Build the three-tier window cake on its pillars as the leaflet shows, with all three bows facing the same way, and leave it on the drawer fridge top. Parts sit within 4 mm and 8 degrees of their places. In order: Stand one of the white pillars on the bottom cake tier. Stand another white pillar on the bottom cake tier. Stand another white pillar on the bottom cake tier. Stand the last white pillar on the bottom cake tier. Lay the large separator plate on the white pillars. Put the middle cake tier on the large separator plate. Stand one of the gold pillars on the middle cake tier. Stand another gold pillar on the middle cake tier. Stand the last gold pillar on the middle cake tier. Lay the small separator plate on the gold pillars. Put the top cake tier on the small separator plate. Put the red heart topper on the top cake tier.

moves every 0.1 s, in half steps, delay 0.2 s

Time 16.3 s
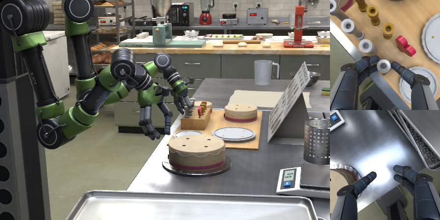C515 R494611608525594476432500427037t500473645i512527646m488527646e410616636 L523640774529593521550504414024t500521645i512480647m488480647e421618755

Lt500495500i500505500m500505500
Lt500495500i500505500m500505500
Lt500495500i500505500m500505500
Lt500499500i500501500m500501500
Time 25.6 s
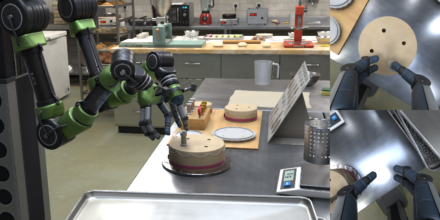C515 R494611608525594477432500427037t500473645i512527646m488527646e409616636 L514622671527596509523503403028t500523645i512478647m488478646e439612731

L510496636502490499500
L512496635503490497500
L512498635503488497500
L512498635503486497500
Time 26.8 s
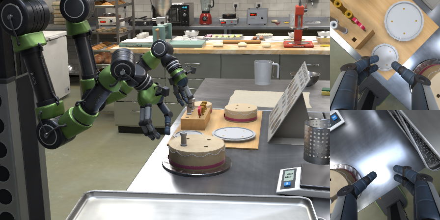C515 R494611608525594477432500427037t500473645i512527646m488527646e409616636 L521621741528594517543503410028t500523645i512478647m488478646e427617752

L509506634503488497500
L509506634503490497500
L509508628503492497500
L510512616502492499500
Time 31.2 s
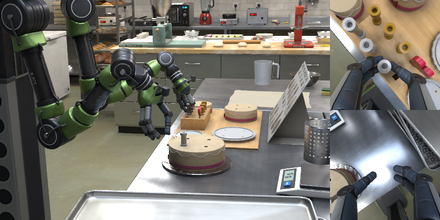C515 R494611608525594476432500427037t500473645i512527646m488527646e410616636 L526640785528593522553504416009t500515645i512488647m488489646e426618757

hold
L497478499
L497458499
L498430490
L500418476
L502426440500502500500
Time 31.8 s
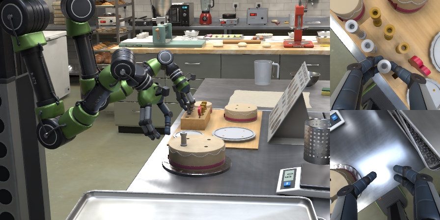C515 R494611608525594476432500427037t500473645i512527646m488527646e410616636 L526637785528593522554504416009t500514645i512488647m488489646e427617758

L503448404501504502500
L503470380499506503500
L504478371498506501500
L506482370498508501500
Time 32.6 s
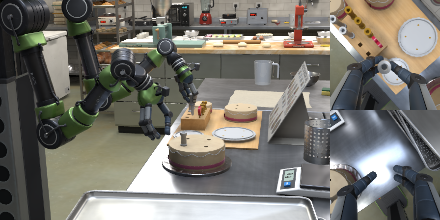C515 R494611608525594476432500427037t500473645i512527646m488527646e409616636 L527622754528594521549505413009t500514645i512488647m488489646e432617754

L504488371499510503500
L504488371497510503500
L504488371496510502500
L506490370496510502500t500494498i500507497m500505498
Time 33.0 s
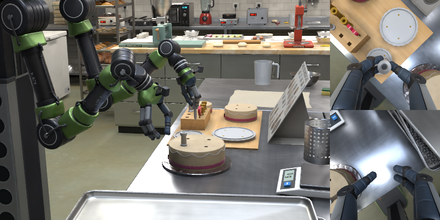C515 R494611608525594476432500427037t500473645i512527646m488527646e409616636 L529620731528594520544505411009t500514645i512488647m488489646e435616749

L504490371498510501500t500495498
L506490370498510501500i500506498
L504490371498510501500m500504498
L506492370498510501500
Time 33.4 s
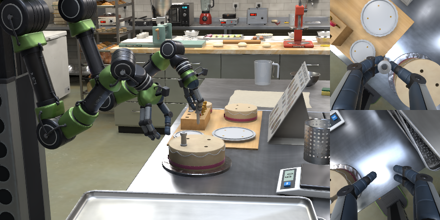C515 R494611608525594476432500427037t500473645i512527646m488527646e409616636 L530618709528595517539505408008t500515645i512489646m488489646e442614742

L504492371498510501500
L504494371498508501500t500493498i500507497m500505498
L505496373496506502500t500492497i500508497m500506498
L504500378498506501500
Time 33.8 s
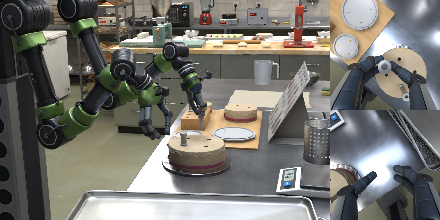C515 R494611608525594476432500427037t500473645i512527646m488527646e409616636 L531617686528595515534505406009t500515645i512489647m488490646e448610732

L505504388498506501500
L502512420
L499520454
L499516483
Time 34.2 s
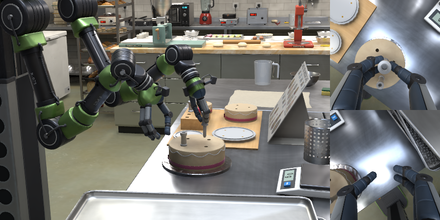C515 R494611608525594476432500427037t500473645i512527646m488527646e409616636 L532617664527595514530505405008t500514645i512489646m488490646e453604721

L498508496t500495499i500506498m500504499
hold
hold
hold
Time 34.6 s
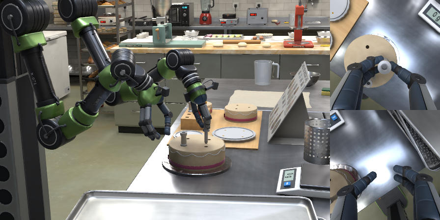C515 R494611608525594477432500427037t500473645i512527646m488527646e409616636 L532620657528595513530505405008t500515645i512489646m488490646e453603718

hold
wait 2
L498498505
hold
hold
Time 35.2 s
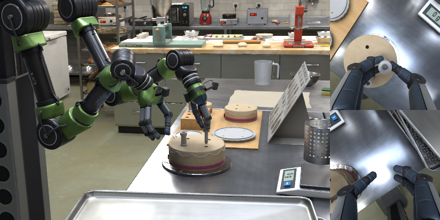C515 R494611608525594477432500427037t500473645i512527646m488527646e409616636 L532620657528595513530505405009t500515645i512489646m488490646e453603719

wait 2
L498500501496500500500
L497500503493500499500
L497502503491500500500
L495502504491500500500
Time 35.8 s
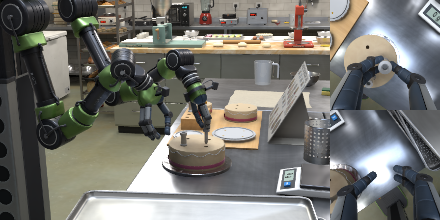C515 R494611608525594477432500427037t500473645i512527646m488527646e409616636 L532620658528595513530504405009t500515645i512489646m488490646e453603719

L497504503
L497508503
L499512503
L499514503
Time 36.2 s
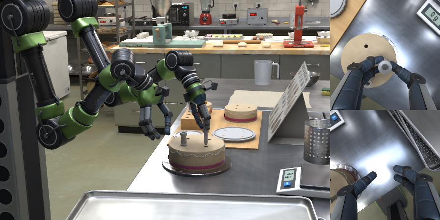C515 R494611608525594477432500427037t500473645i512527646m488527646e409616636 L532621658528596508530499404009t500515645i512489646m488490646e452604721

L499514503
L499512503
L498512501
L498512501
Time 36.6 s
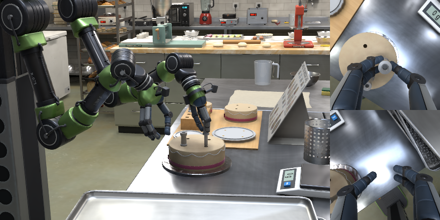C515 R494611608525594477432500427037t500473645i512527646m488527646e409616636 L532623658528596508530499404009t500515645i512489646m488490646e451605722

L498512501
L499512503
L499512503
L497514503
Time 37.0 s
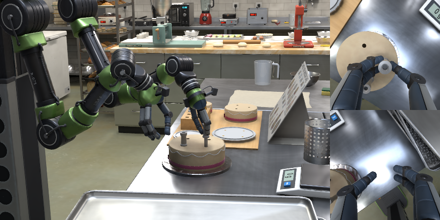C515 R494611608525594477432500427037t500473645i512527646m488527646e409616636 L532625658528596508530499404009t500515645i512489646m488490646e451606722

L497514503
L498514501
L498512501
L498512501
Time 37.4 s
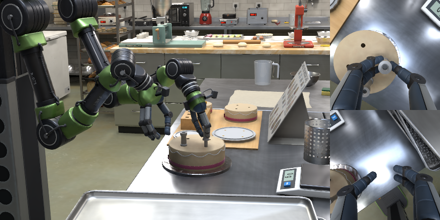C515 R494611608525594477432500427037t500473645i512527646m488527646e409616636 L532628658528596508530499404009t500515645i512489646m488490646e450606723

L497512503
L499512503
L499512503
L499512503
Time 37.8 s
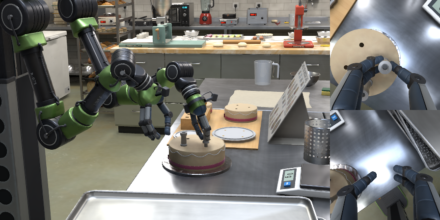C515 R494611608525594477432500427037t500473645i512527646m488527646e409616636 L532630658528596508530499404009t500515645i512489646m488490646e449606723

L499514503
L499512503
L498508501
L498504501
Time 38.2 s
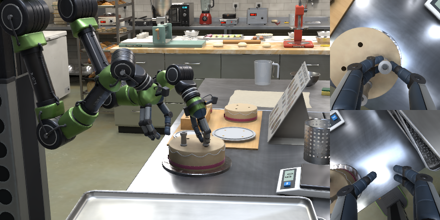C515 R494611608525594477432500427037t500473645i512527646m488527646e409616636 L532633658528596508530499404009t500515645i512489646m488490646e449607724

hold
Lt500493497m500505498
Lt500492497i500507498
L498498501i500507497m500506497
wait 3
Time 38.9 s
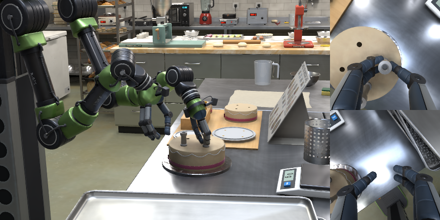C515 R494611608525594477432500427037t500473645i512527646m488527646e409616636 L532634658528596508530499404008t500514645i512489646m488490646e449607724

hold
Lt500496499i500503499m500503499
L499500503t500501500i500499500m500499500
Lt500502500i500498500m500498500
Lt500503500i500497500m500497500
Lt500504500i500496500m500496500
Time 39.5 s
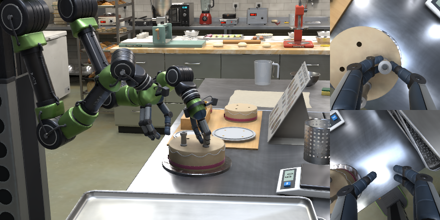C515 R494611608525594477432500427037t500473645i512527646m488527646e409616636 L532634658528596508530499404010t500516645i512488647m488489646e449607724

L499498503t500507500i500492500m500491500
Lt500505500
Li500495500m500494501
hold
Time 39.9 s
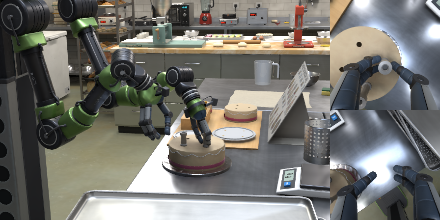C515 R494611608525594477432500427037t500473645i512527646m488527646e409616636 L532634658528596508530499404022t500521645i512482646m488483646e449607724

hold
Li500499500m500499500
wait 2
L498478501
L498458505
L497438523
L497436552500498500500
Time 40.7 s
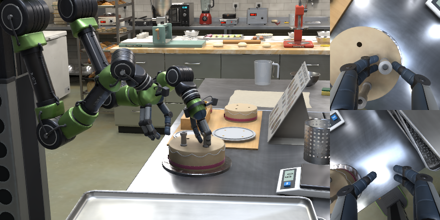C515 R494611608525594477432500427037t500473645i512527646m488527646e409616636 L532633658528596508530499404028t500523645i512478647m488478647e449607724

L495448588502496499500
L495470616502494499500
L494486634502492499500
L495494640502490499500
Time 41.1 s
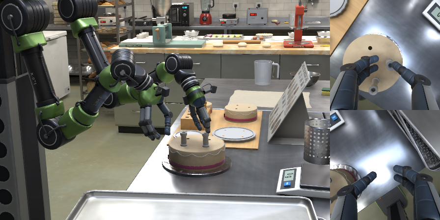C515 R494611608525594477432500427037t500473645i512527646m488527646e409616636 L532623665528596508530499405028t500523645i512478647m488478647e449607725

L495496640504490498500
L494496639504490498500
L494498639504488500500
L496498638504488500500
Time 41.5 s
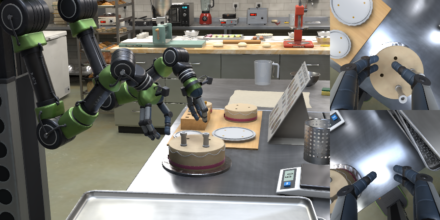C515 R494611608525594477432500427037t500473645i512527646m488527646e409616636 L531621688529595510535499406028t500523645i512478647m488478647e444612736

L496500638504488500500
L496500638504488498500
L494500639504488498500
L493500637504488498500
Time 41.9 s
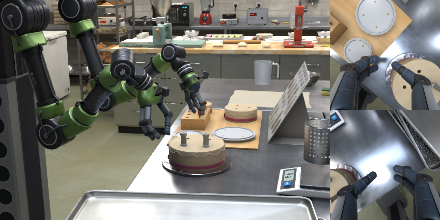C515 R494611608525594477432500427037t500473645i512527646m488527646e409616636 L531621712528595514541501409028t500523645i512478647m488478647e439615744

L493500637504486498500
L496502638504486498500
L496504638504488498500
L496504638504488498500
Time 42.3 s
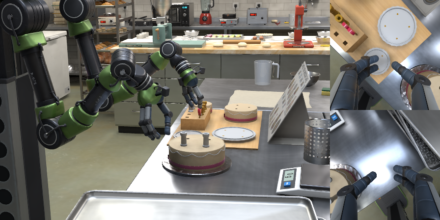C515 R494611608525594477432500427037t500473645i512527646m488527646e409616636 L530621736528595517548502412028t500523645i512478647m488478647e435616751

L493504637504488498500
L493504637504488498500
L493506637504490500500
L495508636504492500500
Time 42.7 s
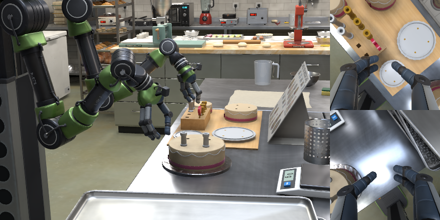C515 R494611608525594477432500427037t500473645i512527646m488527646e409616636 L530622760527594520554502416028t500523645i512478647m488478647e433616755

L495510631504492498500
L495512621
L495518592502494499500
L496520559
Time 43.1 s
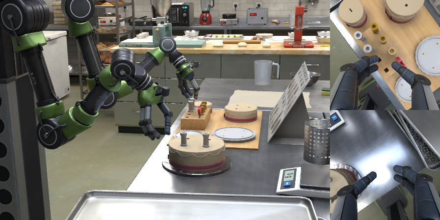C515 R494611608525594477432500427037t500473645i512527646m488527646e409616636 L529624784527594523559503419028t500523645i512478647m488478647e435616760

L497514528
L498506510
hold
hold
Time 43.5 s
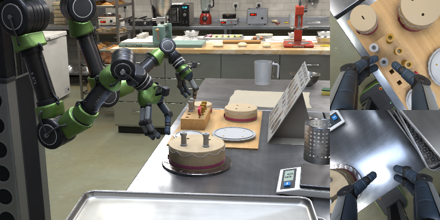C515 R494611608525594476432500427037t500473645i512527646m488527646e409616636 L529627797526593524561503421028t500523645i512478647m488478647e435615763

hold
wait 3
L498498496
hold
hold
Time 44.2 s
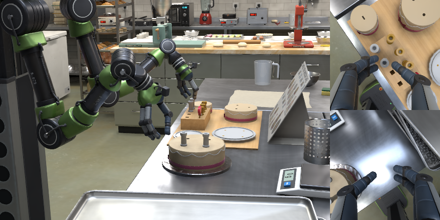C515 R494611608525594476432500427037t500473645i512527646m488527646e409616636 L529627797526593525561504421028t500523645i512478647m488478647e435615763

hold
L496514500
L496530500502500499500
L496548500
L497554499
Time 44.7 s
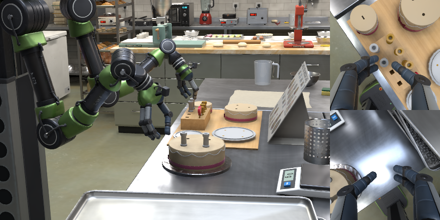C515 R494611608525594476432500427037t500473645i512527646m488527646e409616636 L529628797526593525561504421028t500523645i512478647m488478647e435615763

L497550499
L498540501
L498524501
hold
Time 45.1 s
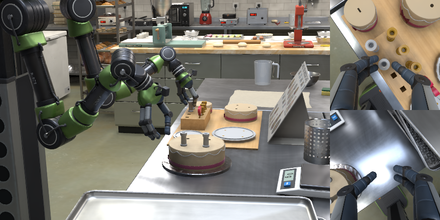C515 R494611608525594476432500427037t500473645i512527646m488527646e409616636 L528637797526593525561504421028t500523645i512478647m488478647e431616761

hold
Lt500496500i500504500m500504500
Lt500495500i500505500m500505500
Li500505500m500505500
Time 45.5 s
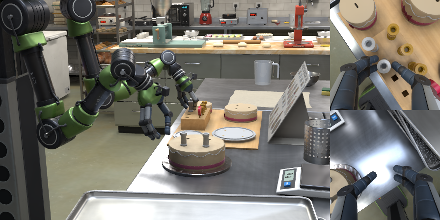C515 R494611608525594476432500427037t500473645i512527646m488527646e409616636 L528640797526593525561504421028t500523645i512478647m488478647e430617761

Lt500495500i500505500m500505500
Lt500495500i500505500m500505500
Lt500495500i500505500m500505500
Lt500495500i500505500m500505500
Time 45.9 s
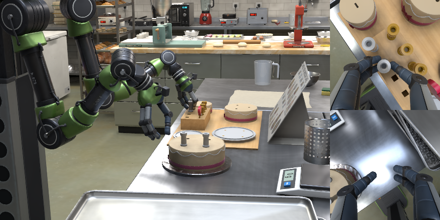C515 R494611608525594476432500427037t500473645i512527646m488527646e409616636 L528640797526593525561504421016t500517645i512484647m488484647e430617761

Lt500499500i500501500m500501500
Lt500496498i500503498m500503498
Lt500493496i500506497m500505497
Lt500490496i500508497m500507497
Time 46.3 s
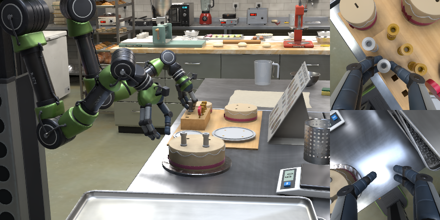C515 R494611608525594476432500427037t500473645i512527646m488527646e409616636 L528640797526593525561504421011t500515646i512486647m488487647e430617761

hold
Lt500492497
hold
hold
L497480499
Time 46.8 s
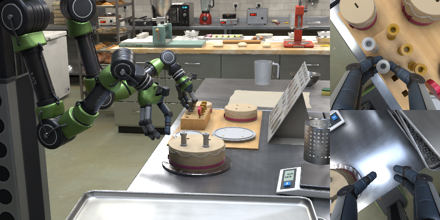C515 R494611608525594476432500427037t500473645i512527646m488527646e409616636 L528640797526593525561504421008t500513645i512487646m488488646e430617761

L499458498
L498430490
L496416476
L493426440498502501500
L491448406499504503500
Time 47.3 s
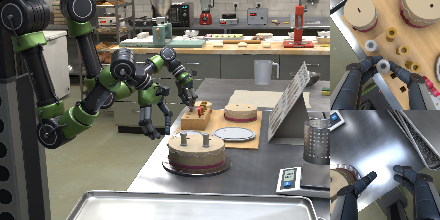C515 R494611608525594476432500427037t500473645i512527646m488527646e409616636 L528634797527593525561504421008t500513645i512487646m488488646e432616762

L487468379499506503500
L487478372499508503500
L486480370498510501500
L486484370498510501500
